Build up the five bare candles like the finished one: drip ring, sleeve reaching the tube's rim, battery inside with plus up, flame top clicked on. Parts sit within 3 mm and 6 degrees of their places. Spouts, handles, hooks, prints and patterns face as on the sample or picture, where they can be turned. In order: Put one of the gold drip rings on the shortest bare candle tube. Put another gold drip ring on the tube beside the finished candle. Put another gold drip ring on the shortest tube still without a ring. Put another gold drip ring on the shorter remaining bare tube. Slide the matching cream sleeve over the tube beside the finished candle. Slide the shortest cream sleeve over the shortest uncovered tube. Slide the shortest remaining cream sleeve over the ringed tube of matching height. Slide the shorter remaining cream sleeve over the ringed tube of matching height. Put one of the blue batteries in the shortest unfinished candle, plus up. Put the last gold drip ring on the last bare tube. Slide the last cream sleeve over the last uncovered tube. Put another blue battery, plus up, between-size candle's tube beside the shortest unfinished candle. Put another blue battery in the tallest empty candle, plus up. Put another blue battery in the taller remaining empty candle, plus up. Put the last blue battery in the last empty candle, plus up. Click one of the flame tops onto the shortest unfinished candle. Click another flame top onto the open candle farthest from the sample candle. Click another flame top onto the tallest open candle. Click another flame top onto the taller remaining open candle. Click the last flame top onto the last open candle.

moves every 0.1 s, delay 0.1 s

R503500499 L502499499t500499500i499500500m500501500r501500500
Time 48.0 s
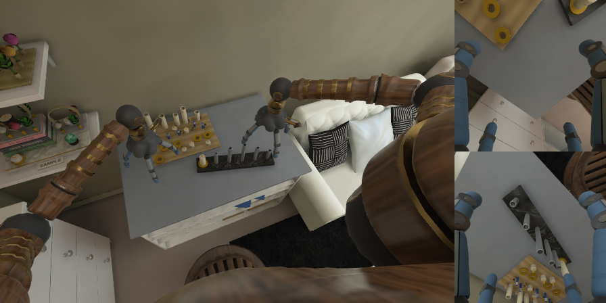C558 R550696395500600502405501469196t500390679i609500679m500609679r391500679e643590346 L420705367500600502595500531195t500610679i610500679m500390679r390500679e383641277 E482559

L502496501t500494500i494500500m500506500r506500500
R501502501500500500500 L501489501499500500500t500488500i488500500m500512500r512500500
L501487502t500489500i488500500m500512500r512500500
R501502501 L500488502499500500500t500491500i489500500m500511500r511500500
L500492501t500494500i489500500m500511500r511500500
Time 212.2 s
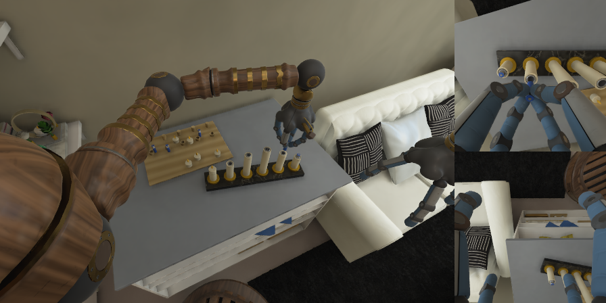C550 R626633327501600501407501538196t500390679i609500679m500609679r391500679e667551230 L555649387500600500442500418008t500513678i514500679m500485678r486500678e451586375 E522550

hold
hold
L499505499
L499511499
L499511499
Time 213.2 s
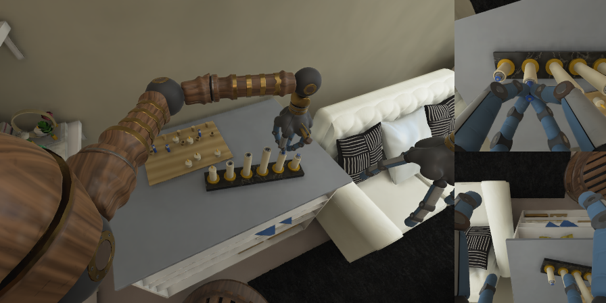C550 R626633327501600501407501538196t500390679i609500679m500609679r391500679e667551230 L555656387500600500442500418008t500513678i514500679m500485678r486500678e451589374 E522550

L498500499
hold
Lt500489494i482501489r517501490
hold
L499503499
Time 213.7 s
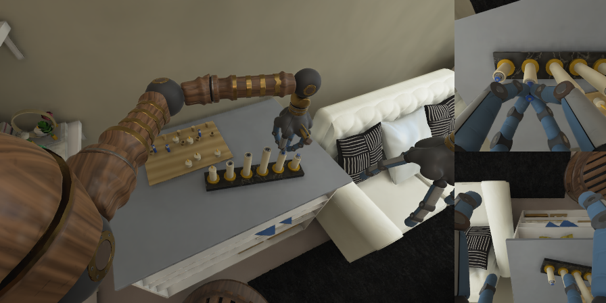C550 R626633327501600501407501538196t500390679i609500679m500609679r391500679e667551230 L555656387500600500442500418008t500513678i514500679m500485678r486500678e451590374 E522550

L499510499e502503499
L498514500t500494497i491500495m500508495r509500495e502503499
L498512500t500500499i499500500m500501500r501500500e501507498
L498508499t500501500i501500500m500499500r499500500e501507498
Lt500502500i501500500m500499500r498500500
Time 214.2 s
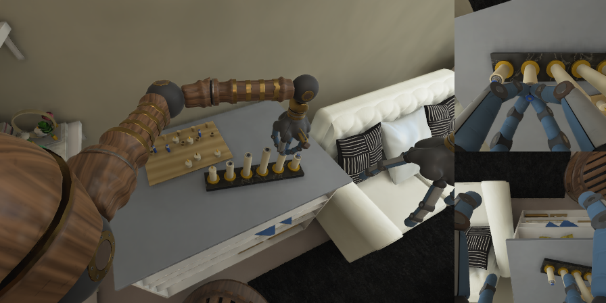C550 R626633327501600501407501538196t500390679i609500679m500609679r391500679e667551230 L555662386500600499442499418011t500515679i515500679m500484679r485500679e451592374 E522550

Li502500499m500498499r498500499
Lt500502499i503500499m500497499r498500499
L499494500t500504500i505500500m500495500r496500500
L498485500t500507500i507500500m500494500r494500500
L493475503m500495501r494500501
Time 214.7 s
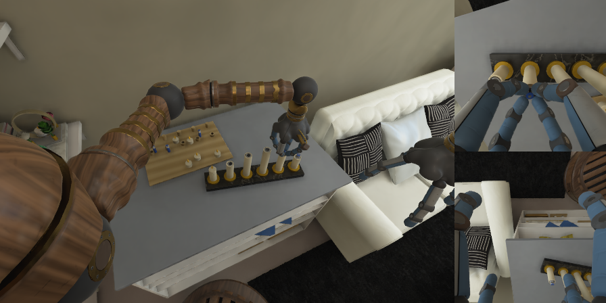C550 R626633327501600501407501538196t500390679i609500679m500609679r391500679e667552230 L555661387500600500442500418019t500518678i519500679m500480678r481500678e451591374 E522550

L486465507t500504500e491482504
L475468513500499500500e482482504
L464480520r499500500e473490502
L458494523500499500500e467500499
L457504525500499500500e466503497
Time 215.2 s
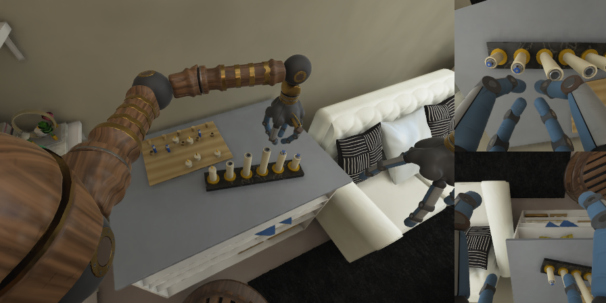C550 R626633327501600501407500538196t500390679i609500679m500609679r391500679e667552231 L544648393500600500443500418027t500523679i523500679m500477679r477500679e441585376 E522550

L457511525500499500500e469505496
L458513524500498500500e471506495
L458513523
L457513523500498501500
L457514523e476506493
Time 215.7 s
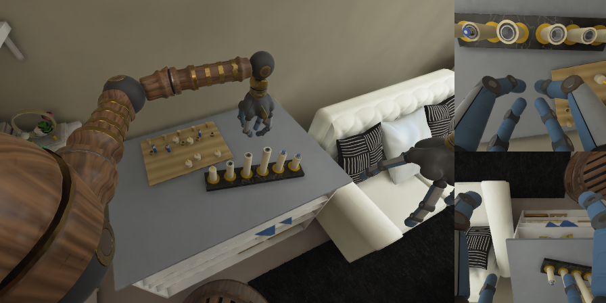C550 R626633327501600501407501538196t500390679i609500679m500609679r391500679e667552230 L519654408500600500445500416027t500524679i523500679m500477679r476500679e419589372 E522550

L458514524500498500500e477504493
L458513524e478506492
L457513524501498500500e481505493
L458513523501498500500e481505492
L458513523500498500500e484504493
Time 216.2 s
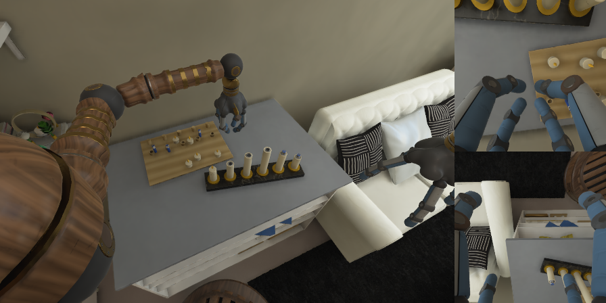C550 R627633327501600501407501538196t500390679i609500679m500609679r391500679e667552230 L498661421500600500448500415027t500524679i523500679m500477679r476500679e407591368 E522550

L458513524e487503494
L458513524501499500500e488504494
L459514523501498500500e490505494
L459515523e492504495
L464516520
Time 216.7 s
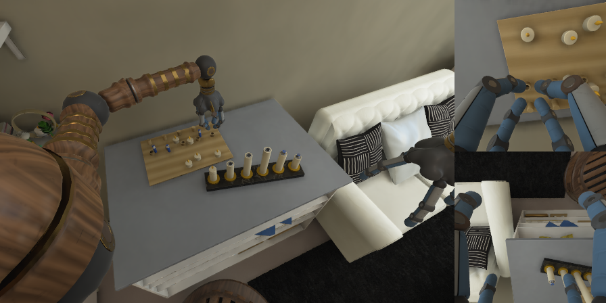C550 R627633327501600501407501538196t500390679i609500679m500609679r391500679e667552230 L473670436501600499451500413027t500524679i523500679m500477679r476500679e397593363 E522550

L469517516
L478515512
L488512506
L496507502
L499502499
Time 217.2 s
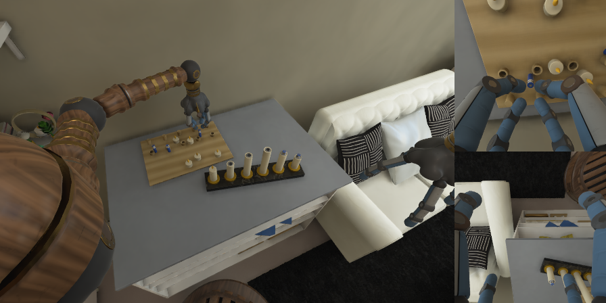C550 R627633327501600501407501538196t500390679i609500679m500609679r391500679e667552230 L460679443501600500451500413027t500524679i523500679m500477679r476500679e396597361 E522550

hold
L500499499
hold
L500503499
L501509499
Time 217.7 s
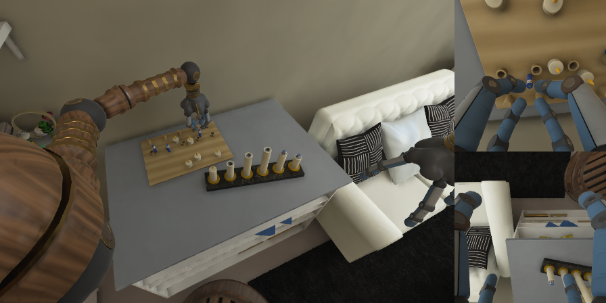C550 R627633327501600501407501538196t500390679i609500679m500609679r391500679e667552230 L460679443500600500451500413027t500524679i523500679m500477679r476500679e396597361 E522550

L501514499
L501517499e508506502
L500515499t500496500i496500500m500505500r505500500
L499509499
L499505499t500496500i495500500r505500500
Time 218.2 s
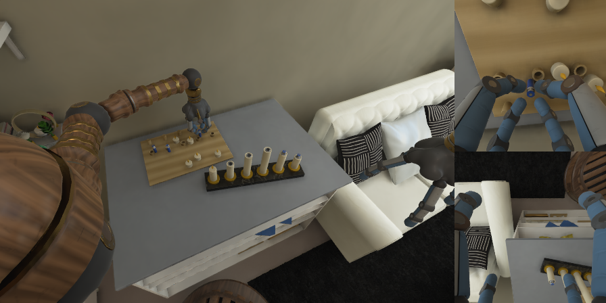C550 R627633327501600501407501538196t500390679i609500679m500609679r391500679e667552230 L461687443500600500451500413024t500522679i522500679m500478679r478500679e397600361 E522550

Lt500496500i495500500m500505500r506500500
Lt500496500i495500500m500505500r505500500
Lt500496500i495500500m500505500r506500500
Lt500495501i495500500m500506500r506500500
Lt500499500i499500499m500501499r502500499
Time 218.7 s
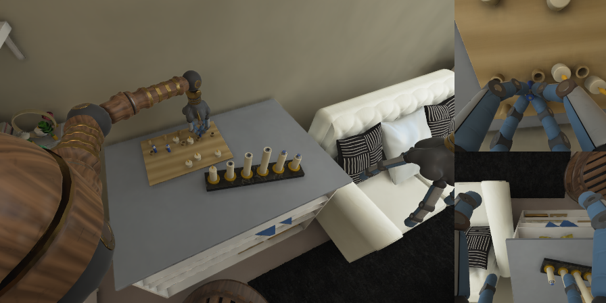C550 R627633327501600501407501538196t500390679i609500679m500609679r391500679e667552230 L460688443500600500451500413012t500516679i516500679m500485679r485500680e398601361 E522550

Lt500496497i492500495m500508495r508500495
Lt500492494i486500491m500514491r515500491
Lt500488492i482500489m500518489r519500488
hold
hold
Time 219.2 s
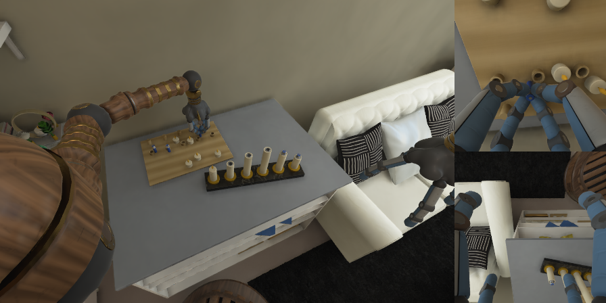C550 R627633327501600501407501538196t500390679i609500679m500609679r391500679e667552230 L460688443500600500451500413008t500514678i515500678m500486678r487500679e398601360 E522550

L501498498t500490494r517500489
hold
hold
hold
L500491499
